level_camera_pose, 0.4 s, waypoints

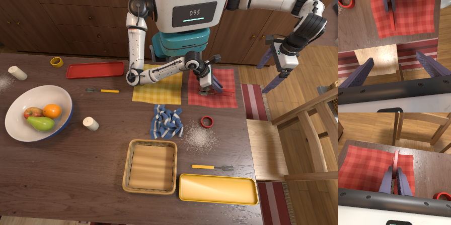R 281 690 467, 68 73 -5, -7 0 -100, 14. L 440 576 451, 0 100 0, 6 0 100, 128. Base. Camera 754, 2 90 43, 100 -2 0
R570673367568573495493500400014 L610644363500600500506500600128 B500500500

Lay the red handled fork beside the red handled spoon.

R571678367568573496494500400010
